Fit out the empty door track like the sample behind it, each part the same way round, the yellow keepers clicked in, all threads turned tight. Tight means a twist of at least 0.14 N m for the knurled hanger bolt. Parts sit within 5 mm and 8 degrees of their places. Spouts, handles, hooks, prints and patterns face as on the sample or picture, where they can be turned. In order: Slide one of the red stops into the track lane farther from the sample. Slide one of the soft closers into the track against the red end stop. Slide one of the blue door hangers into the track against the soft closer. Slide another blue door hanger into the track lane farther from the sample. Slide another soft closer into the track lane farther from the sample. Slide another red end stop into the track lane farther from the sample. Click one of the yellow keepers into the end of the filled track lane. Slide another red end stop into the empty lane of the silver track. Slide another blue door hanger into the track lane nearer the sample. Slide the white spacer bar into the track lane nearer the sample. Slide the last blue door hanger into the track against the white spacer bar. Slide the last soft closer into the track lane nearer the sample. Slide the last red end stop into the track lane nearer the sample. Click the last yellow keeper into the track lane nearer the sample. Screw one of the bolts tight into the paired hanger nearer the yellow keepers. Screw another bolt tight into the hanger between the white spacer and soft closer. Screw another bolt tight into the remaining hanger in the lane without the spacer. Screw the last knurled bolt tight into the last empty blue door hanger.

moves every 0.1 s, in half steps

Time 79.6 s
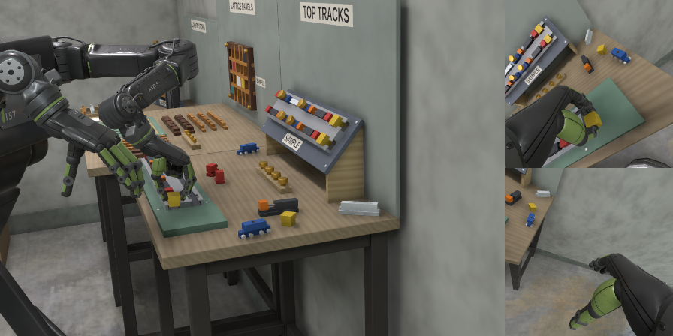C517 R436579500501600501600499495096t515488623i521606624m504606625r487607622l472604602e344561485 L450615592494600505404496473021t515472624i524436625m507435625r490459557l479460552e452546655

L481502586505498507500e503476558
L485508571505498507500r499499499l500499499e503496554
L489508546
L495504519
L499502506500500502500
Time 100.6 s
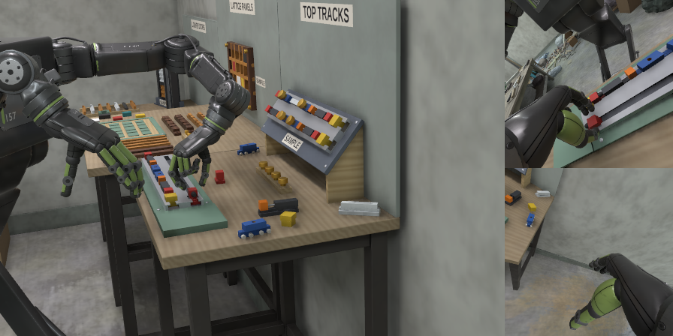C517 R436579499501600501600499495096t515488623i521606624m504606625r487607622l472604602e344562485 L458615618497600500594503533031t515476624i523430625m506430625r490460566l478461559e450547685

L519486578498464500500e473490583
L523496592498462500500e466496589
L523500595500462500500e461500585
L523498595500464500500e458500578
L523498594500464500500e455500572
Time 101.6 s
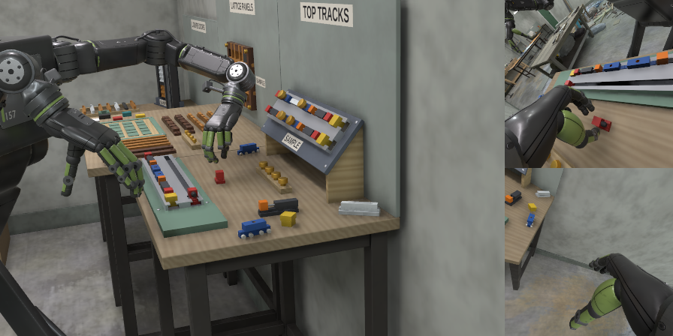C517 R436579500501600501600499495096t515488623i521606624m504606625r487607622l472604602e344561485 L471614667498600497550504587032t515477624i523430625m506430625r490460566l478460559e427546724

L523500594502462500500e461502533
L523498594500464500500e464502528
L523498594500464500500
L523498594500462500500
L523498592502462500500
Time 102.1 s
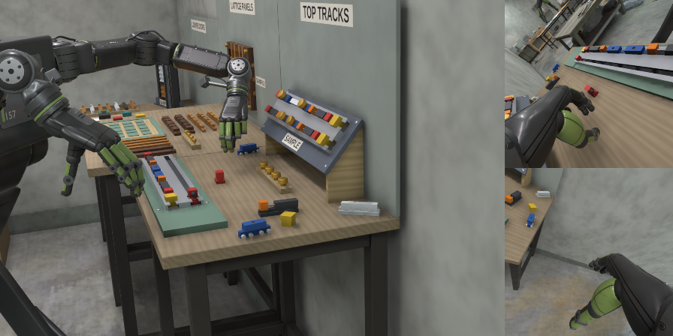C517 R436579500501600501600499495096t515488623i521606624m504606625r487607622l472604602e344561485 L478614693498600497515504599032t515477624i523430625m506430625r490460566l478460559e417547732

L523498592502462500500
L523496592500464500500
L523498594500464500500
L525498591502464500500
L523500590502462500500
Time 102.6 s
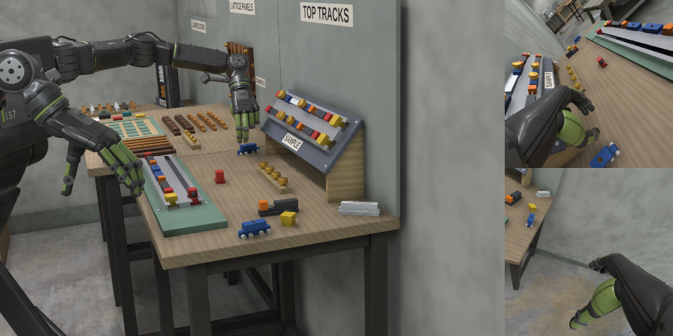C517 R436579500501600501600499495096t515488623i521606624m504606625r487607622l472604602e344561485 L485614720499600497480503598032t515477624i523430625m506430625r490460566l478460559e414548734

L518506574500464498500
L513514559502466498500
L508514535502476500500
L502508514500488500500
hold
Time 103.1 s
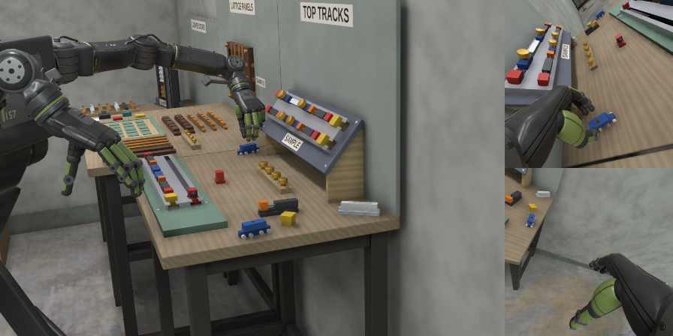C517 R436579500501600501600499495096t515488623i521606624m504606625r487607622l472604602e344561485 L489617733500600497455503589032t515477624i523430625m506430625r490460566l478460559e415549733

L498498498502498500500
hold
hold
hold
hold
L497496496
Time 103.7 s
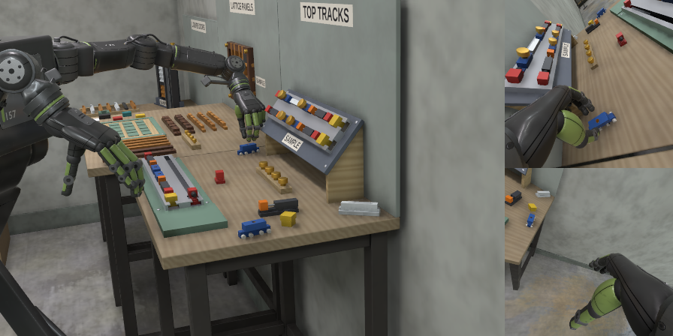C517 R436579500501600501600499495096t515488623i521606624m504606625r487607622l472604602e344561485 L489618733500600498454502589032t515477624i523430625m506430625r490460566l478460559e414549733

L497496494
hold
hold
L498516498
L498534498
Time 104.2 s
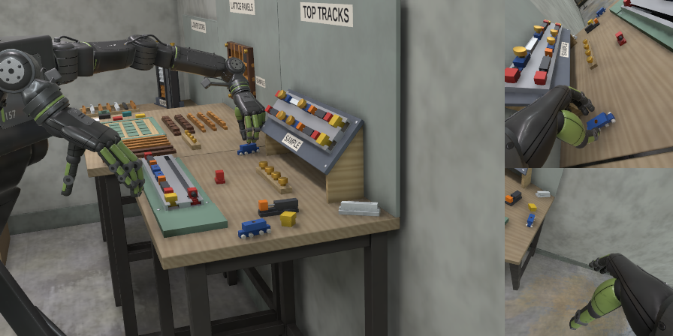C517 R436579500501600501600499495096t515488623i521606624m504606625r487607622l472604602e344561485 L489620733500600497455502589032t515477624i523430625m506430625r490460566l478460559e415549733

L498532498
L498518498
hold
hold
Lt500495500i500505500m500505500
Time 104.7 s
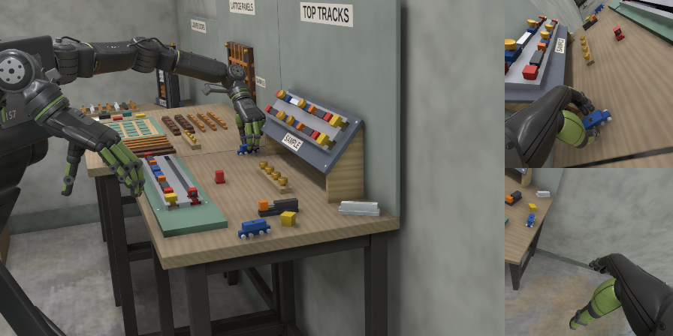C517 R436579500501600501600499495096t515488623i521606624m504606625r487607622l472604602e344561485 L489624733500600498454502589032t515477624i523430625m506430625r490460566l478460559e416551732

hold
Lt500495500i500505500m500505500
Lt500496500i500505500m500505500
Lt500496500i500505500m500505500
Lt500496500i500505500m500505500
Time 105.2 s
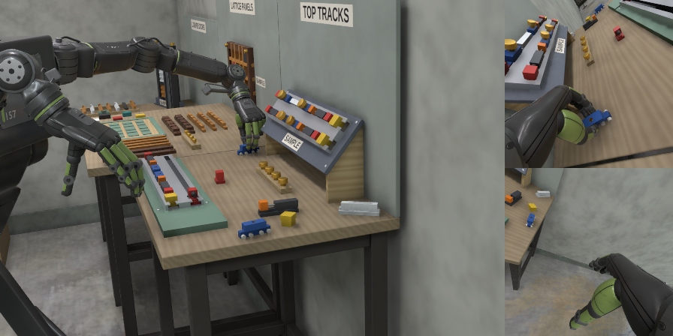C517 R436579500501600501600499495096t515488623i521606624m504606625r487607622l472604602e344561485 L489624733500600498454502589018t515471625i524438626m506438626r490460566l478460559e416551732

Lt500499499i500501499m500501499
Lt501491497i499504498m500504498r500500498l501500499
Lt502482494i499507497m500507496r500500497l501500497
Lt502478493i499510497m500510496
L498494498t502480493r500500497l501500498
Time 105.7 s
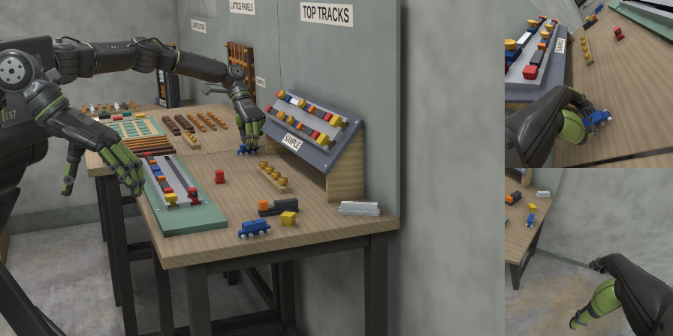C517 R436579500501600501600499495096t515488623i521606624m504606625r487607622l472604602e344561485 L489624733500600498454502589015t515468624i524439625m507439625r490460563l479460556e416551732

L497484496i498510497r500500497l500500498
L495468493500504498500l500500498
L488446474500512500500r500500497l500500498
L480430449500520500500
L472436426500526500500r500499497l500499498
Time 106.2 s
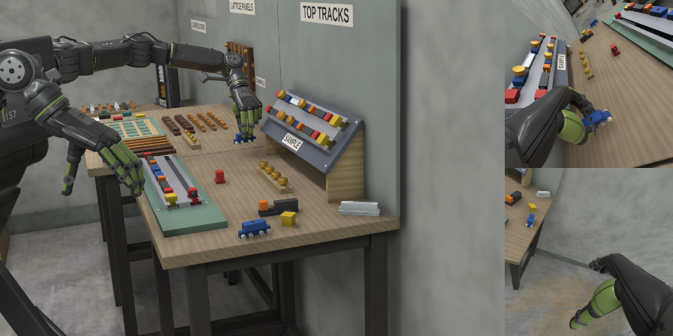C517 R436579500501600501600499495096t515488623i521606624m504606625r487607622l472604602e344561485 L486612725500600497465502594015t515468624i523439625m507438625r490460560l479460554e411548735

L465454410500528500500
L464474404500530500500
L466490402498530500500r500499498l500499499
L468498402498530500500
L468498404500528500500
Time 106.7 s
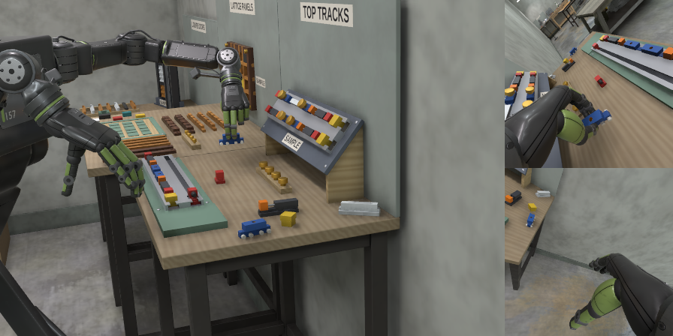C517 R436579500501600501600499495096t515488623i521606624m504606625r487607622l472604602e344561485 L478608701500600497490503599015t515468624i523439625m507438625r490458557l478459552e407547737

L468496404500528500500r499499499l500499499
L469496406498530500500
L473498407498530500500
Re500502500 L475498407500530500500e541496477
L477498406500528500500e546494472
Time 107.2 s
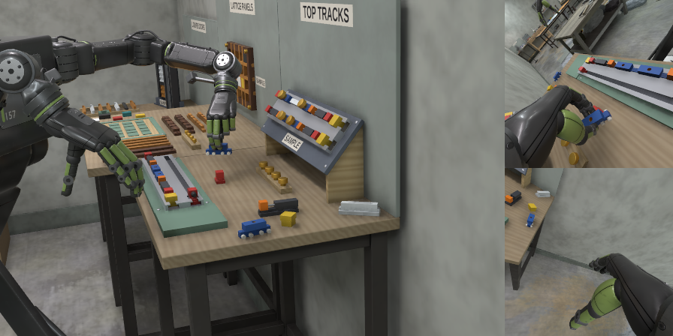C517 R436579500501600501600499495096t515488623i521606624m504606625r487607622l472604602e344561485 L470608672499600498521502598015t515468624i523439625m507438625r489458556l478458551e415547733

L479496406500528500500e550496468
L479498410500528500500
L481496410498530500500
L484496411498530500500
L488498411500528500500
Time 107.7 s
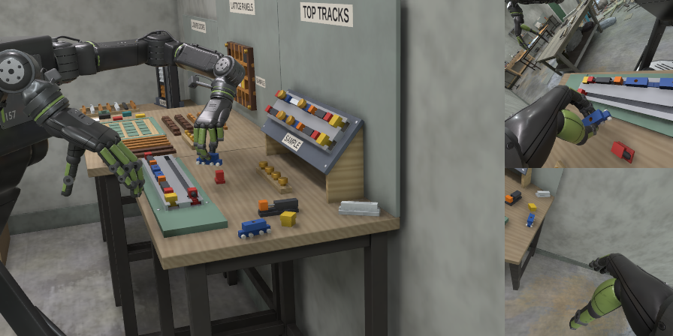C517 R436579500501600501600499495096t515488623i521606624m504606625r487607622l472604602e344561485 L465608647498600498547503588015t515468624i523439625m507438625r489458556l478458551e429547722

L490498411500528500500e557498436
L490496412498530500500e557494428
L492496414498528500500
L492498414500528500500
L494498414500530498500
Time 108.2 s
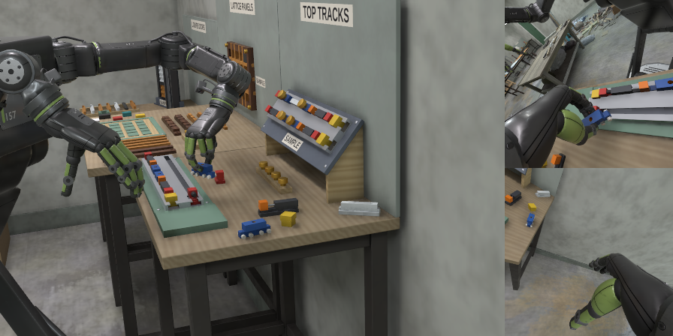C517 R436579500501600501600499495096t515488623i521606624m504606625r487607622l472604602e344561485 L464608625497600499568503574015t515468624i523439625m507438625r489458556l478458551e444547702

L497498415500528498500m498511495r500499500
L498498415500528500500
L497502417500528500500e528504394
L496520426498528498500e519510402
L499538441498526498500
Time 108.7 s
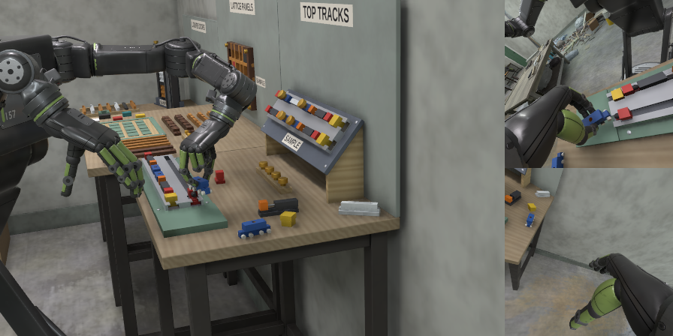C517 R436580499501600501600499495096t515488623i521606624m504606625r487607622l472604602e343561485 L464612600497600499586503550015t515468624i523438625m505439625r490457556l478458551e452549675

L499550468500518500500
L500542488
L500530500
L499514504
L498504502
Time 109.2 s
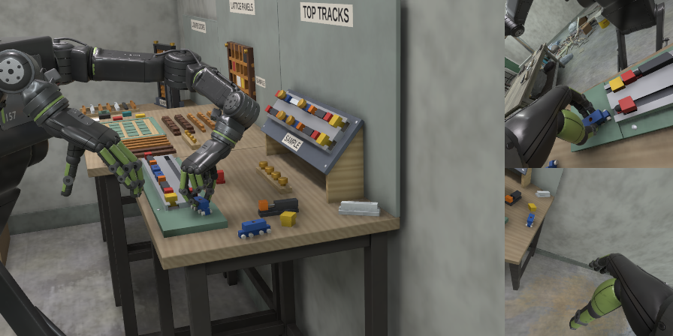C517 R436579500501600501600499495096t515488623i521606624m504606625r487607622l472604602e344562485 L464620597497600499589503545015t515468624i523438625m505439625r490457556l478458551e452555667

hold
L498498502t501481494m500509496
L498498502500502500500
hold
hold
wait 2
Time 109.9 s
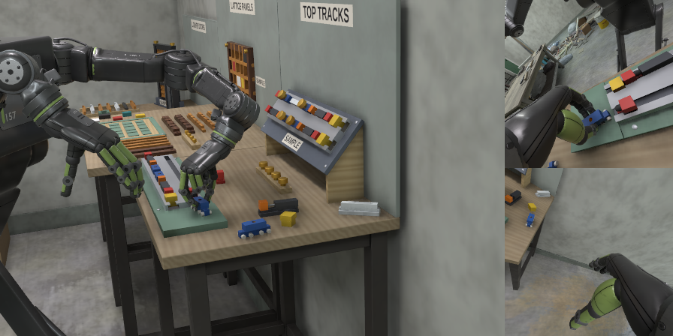C517 R436579500501600501600499495096t515488623i521606624m504606625r487607622l472604602e344562485 L464620597497600499589503545015t515469624i523439625m505439625r490457556l478458551e452555666

L499498506
hold
L501500506
hold
hold
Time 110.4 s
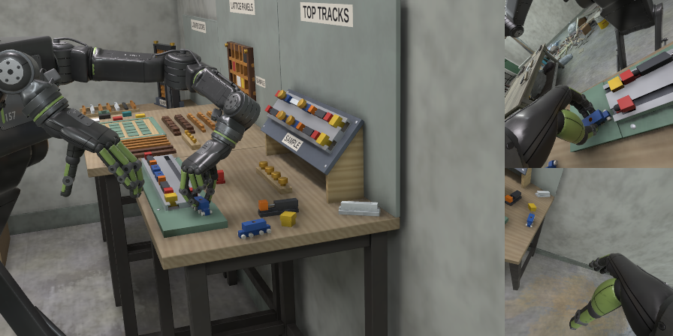C517 R436579500501600501600499495096t515488623i521606624m504606625r487607622l472604602e344562485 L464620597497600499589503545015t515469624i523439625m505439625r490457556l478458551e452555667

L495498509
L494498513500502500500
L498498512
L501498508
L503498506500502500500
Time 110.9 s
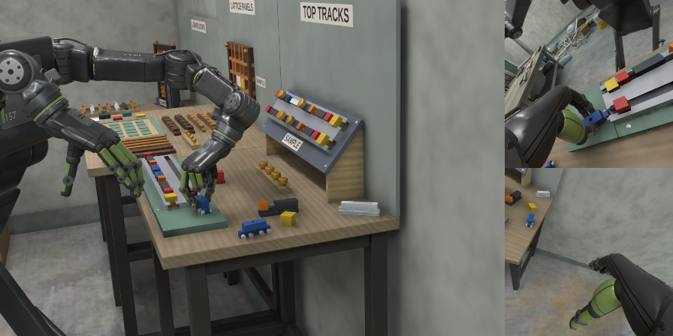C517 R436579500501600501600499495096t515488623i521606624m504606625r487607622l472604602e344562485 L464620599497600499590503544015t515468624i523439625m505439625r490457556l478458551e452555668

L503498504500504500500
L499498504500508500500
L493498507500512500500e500494490
L489500510500518498500t500481493i499511496
L487498510500524498500
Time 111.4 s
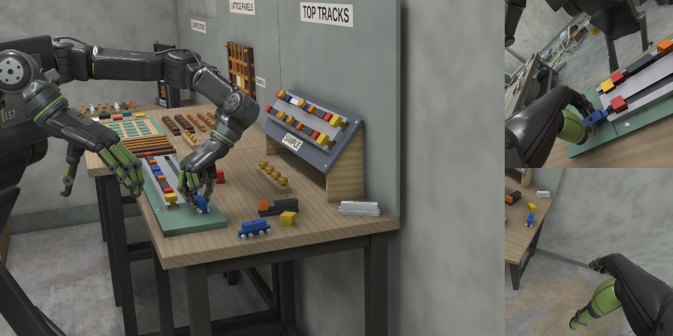C517 R436579500501600501600499495096t515488623i521606624m504606625r487607622l472604602e344561485 L462620600497600500594503533014t515468624i523439625m505439625r490457556l478458551e452555667

L487498520500518500500
L489498530
L488498536
L486498541
L484498551
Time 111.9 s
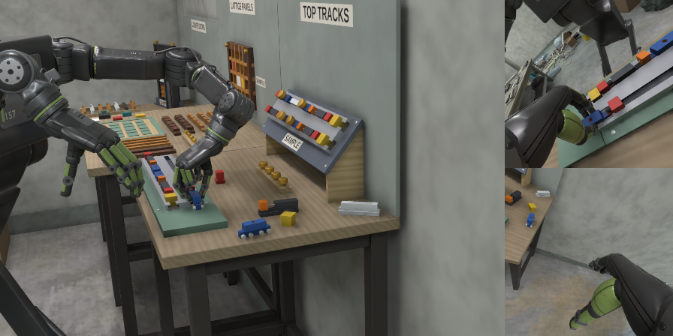C517 R436579500501600501600499495096t515488623i521606624m504606625r487607622l472604602e344561485 L459620607497600500596503528015t514469624i524439625m505439625r490457556l478458551e452554674

L483498557e494490552
L485498547
L491498530
L495498517
L497500507t501486496i499507498m500507497
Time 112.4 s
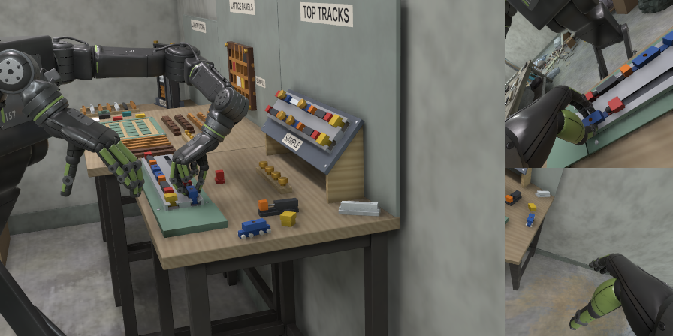C517 R436579500501600501600499495096t515488623i521606624m504606625r487607622l472604602e344561485 L456620618497600500596503528015t514469624i524439625m505439625r490457556l478458551e450553684

Lt500495499i500503499m500502499
Lt500501500i500499500m500499500
Lt500503500i500497500m500497500
Lt500505500i500495500m500495500
Lt500506500i500493500m500493500r500502503l501502503
L498498502t500504500i500495500m500495500r500501503l501503504
